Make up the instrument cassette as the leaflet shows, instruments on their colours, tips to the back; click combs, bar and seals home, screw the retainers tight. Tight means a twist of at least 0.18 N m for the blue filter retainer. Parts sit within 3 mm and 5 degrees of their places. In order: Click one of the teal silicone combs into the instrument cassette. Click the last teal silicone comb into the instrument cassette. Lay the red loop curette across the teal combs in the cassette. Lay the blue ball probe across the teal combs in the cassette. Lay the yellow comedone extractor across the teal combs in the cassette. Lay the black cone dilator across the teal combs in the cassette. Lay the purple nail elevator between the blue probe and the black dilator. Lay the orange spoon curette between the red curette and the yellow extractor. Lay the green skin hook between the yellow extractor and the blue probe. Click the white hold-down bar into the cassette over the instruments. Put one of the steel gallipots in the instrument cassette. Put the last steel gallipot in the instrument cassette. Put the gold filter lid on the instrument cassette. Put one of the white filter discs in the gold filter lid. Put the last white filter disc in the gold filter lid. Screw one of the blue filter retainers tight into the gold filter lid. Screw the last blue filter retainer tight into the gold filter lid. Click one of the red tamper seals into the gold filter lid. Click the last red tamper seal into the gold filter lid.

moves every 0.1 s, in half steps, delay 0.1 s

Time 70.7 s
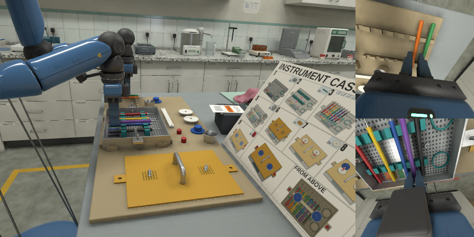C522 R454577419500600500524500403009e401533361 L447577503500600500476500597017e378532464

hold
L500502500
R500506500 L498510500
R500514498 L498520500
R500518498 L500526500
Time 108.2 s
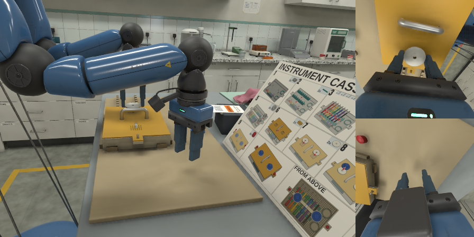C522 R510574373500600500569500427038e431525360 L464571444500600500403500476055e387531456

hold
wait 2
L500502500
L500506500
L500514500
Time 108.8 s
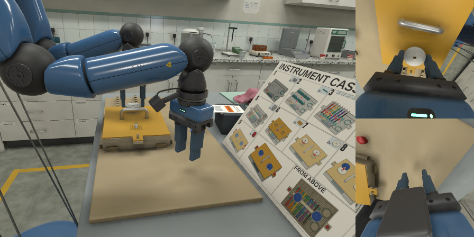C522 R510574373500600500569500427038e431525360 L464571444500600500403500476055e387531456

L498520500
L498518500
L500514500500500500510
L500508500
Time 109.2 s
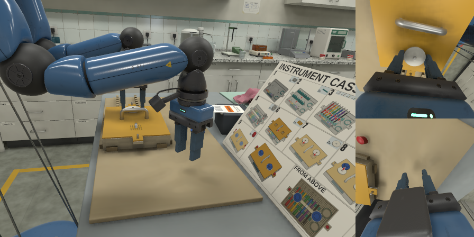C522 R510574373500600500569500427038e431525360 L464574444500600500403500476055e387531456

hold
hold
hold
L500500500
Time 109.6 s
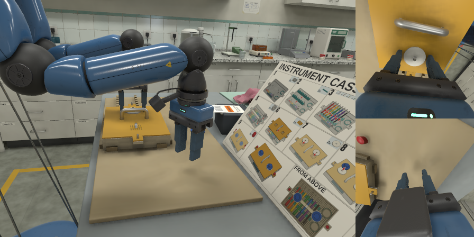C522 R510574373500600500569500427038e431525360 L464575444500600500403500476065e386531456

hold
L500492500
L502484500
L520474503
L544470507
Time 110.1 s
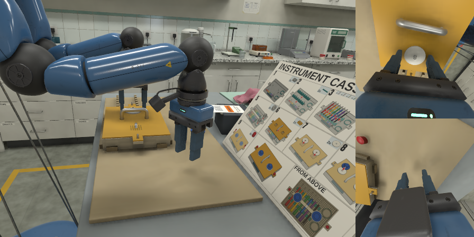C522 R510574373500600500569500427038e431525360 L465573445500600500403500476065e387531456

L567480510
R500500500 L583496511498500500500
L589506514
L591510516
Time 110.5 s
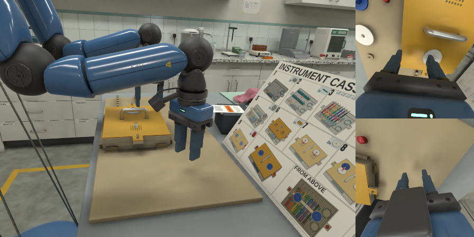C522 R510574373500600500569500427038e431525360 L480570447500600499403499476065e400527455

L591512514498500498500
L591514514
L587518513
L581520513498500498500
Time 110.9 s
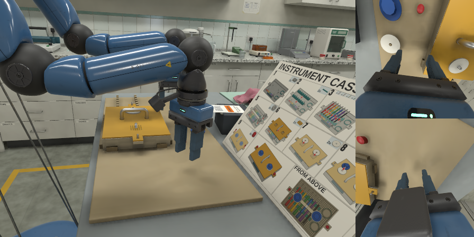C522 R510574373500600500569500427038e431525360 L501574450500600498403499476065e418518456

L569518510
L556514508
L536510504
L520504503
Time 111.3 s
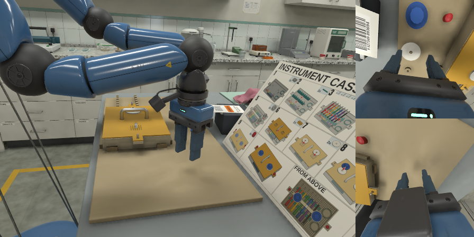C522 R510574373500600500569500427038e431525360 L515578452500600497403499476065e435505456

L508502501
L502500500
hold
hold
L500512500
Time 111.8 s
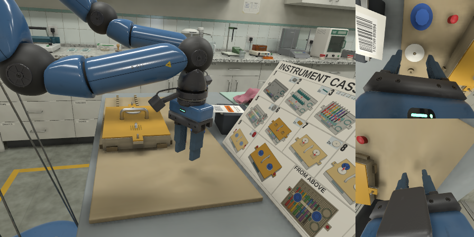C522 R510574373500600500569500427038e431525360 L516578452501600497403500477065e438501457

L500522500
L500522498
L500518498
L498510500
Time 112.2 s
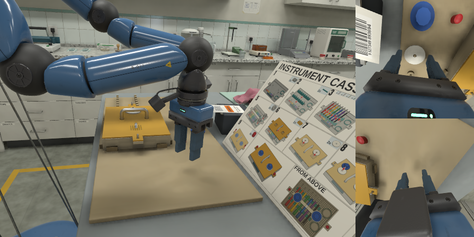C522 R510574373500600500569500427038e431525360 L516582452500600497403500476065e440499456

L500502500
hold
L500500500500500500460
L500500500500500500460
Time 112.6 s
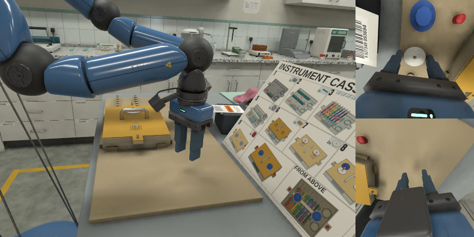C522 R510574373500600500569500427038e431525360 L516583452501600497403500477065e440498456

L500498500500500500460
hold
L498500500500500500460
L498500500500500500490
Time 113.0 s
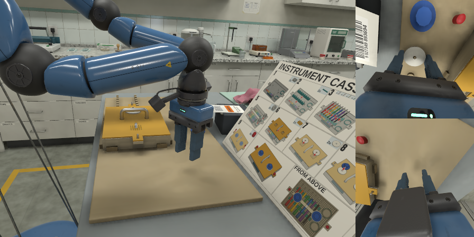C522 R510574373500600500569500427038e431525360 L516583452500600497403500477055e441498456

L500498500500500500490
L500488500500500500490
L498478498
L483474485
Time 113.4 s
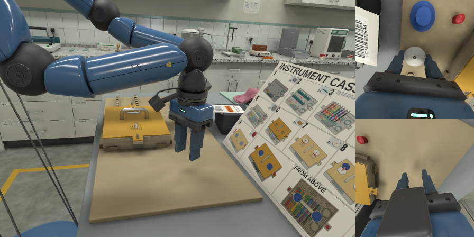C522 R510574373500600500569500427038e431525360 L516582452501600497403500477055e440499456

L466470468
L451464455
L441460446
L438458442
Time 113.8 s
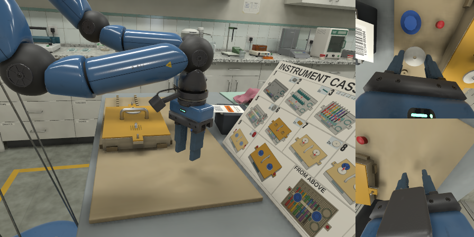C522 R510574373500600500569500427038e431525360 L510575446501600497403500477055e430509454

L436458440
L436458440
L436462440
L434478436
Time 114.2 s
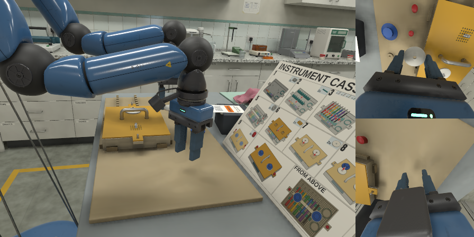C522 R510574373500600500569500427038e431525360 L496566433501600497403501477055e418518450

L430496433
L434514438
L441526444
L451530455
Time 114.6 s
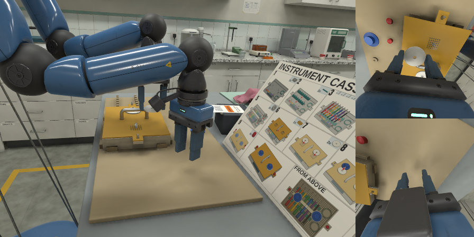C522 R510574373500600500569500427038e431525360 L482564419501600498403500476055e407523446

L462526466
L475518476
L485510485
hold
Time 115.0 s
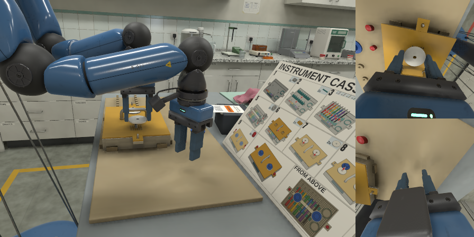C522 R510574373500600500569500427038e431525360 L473570411501600498403500476055e401526445

L498500498
hold
hold
L500502500
L500506500
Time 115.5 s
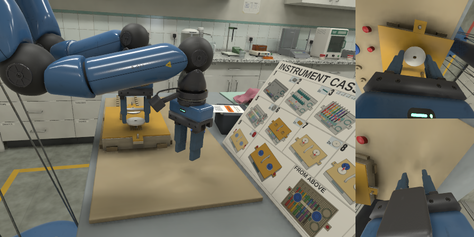C522 R510574373500600500569500427038e431525360 L472570410500600497403500476055e400526445

L500514500
L500520500
L500518500
L500514500500500498510
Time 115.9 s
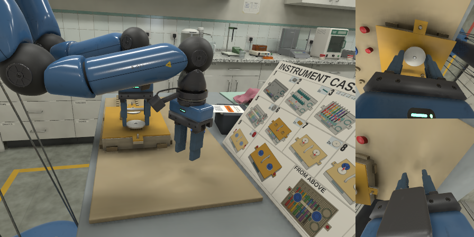C522 R510574373500600500569500427038e431525360 L472573410500600497403500476055e400526445

L498508500
L498504500500500500500
hold
R500498502 L502498500
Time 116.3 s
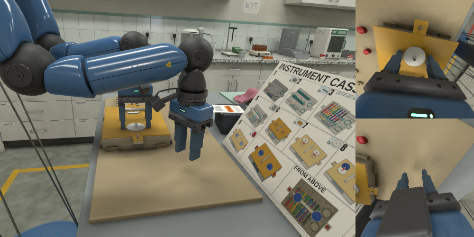C522 R510574373500600500569500427038e431525360 L472575410501600497403500477065e400527445

R503496512500494500500 L502492500
R506494528500488500500 L500484504500500500473
R509494553500480500500 L501470522500498500500
R513494573500472500500 L501456544500496500500
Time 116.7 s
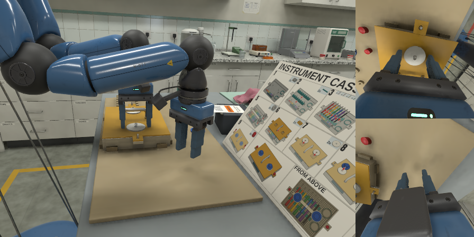C522 R511574376500600500572500431038e432524361 L473574411501600497403500477065e400526445

R517494585500468500500 L504452566500496500500
R516496589500466500500 L507456583500494500500
R516498589500466500500 L508476597502492500500
R518500589500466500500 L507498605502492502500
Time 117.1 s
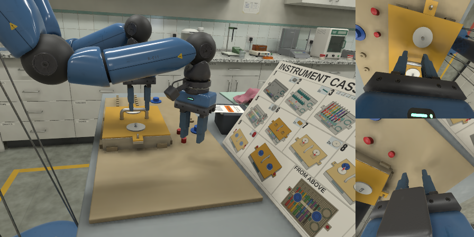C522 R514573394500600500586500449038e438520369 L474564424501600497404500473038e400527449

R518500589500466500500 L505514609502490502500
R516502589502466500500 L507518609502490500500
R515504585502466500500 L507520607502492500500
R515506579500468498500 L507522607502492500500
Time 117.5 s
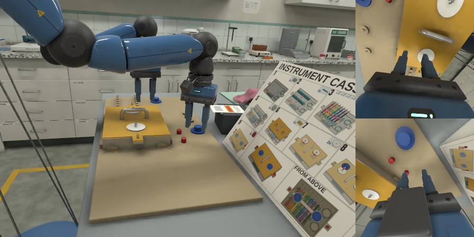C522 R518573414499600500596501473038e446512379 L475566448501600498406500466038e398528456

R514506567500474498500 L507522607502492500500
R511506553502480500500 L507520607502492500500
R508504537502486500500 L507520607502492500500
R505504520500492498500 L507520607504490500500
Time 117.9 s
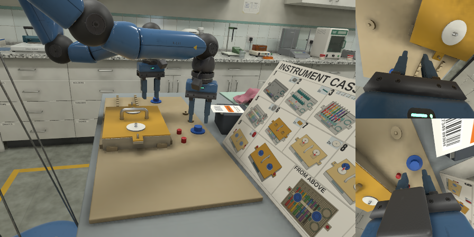C522 R521575429500600500600500494038e453502389 L477571471500600498408499461038e399528463

R501502508 L506520603504490500500
L506518595502492500500
L507514581
L506512563502496498500
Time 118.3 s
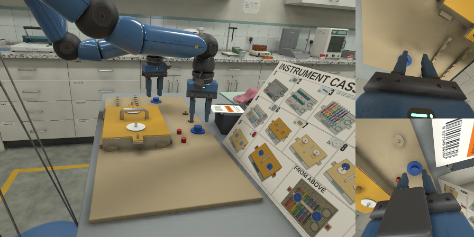C522 R521575431500600500600500497038e454499391 L478575494500600499411499454038e403526470

L503508542502496498500
L500504524
L499500510
L500500502
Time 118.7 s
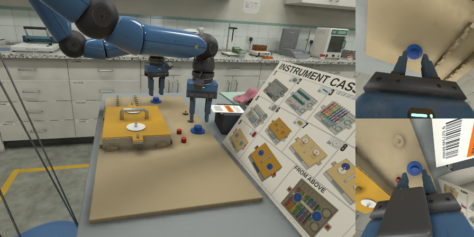C522 R521575431500600500600500497038e454499391 L479577504500600500412500452038e405524474

hold
hold
L498510500
L498520500
